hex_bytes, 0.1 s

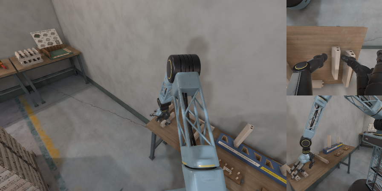R 180 929 759, 9 99 14, -71 -3 71, 41, tips 0 -33 176, 30 124 157, 0 31 178, -30 125 157. Base. Camera 1020, 0 64 77, 100 0 0

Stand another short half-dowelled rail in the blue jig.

7E580C838800800800BB5800800800800800800800800800800800800800800800
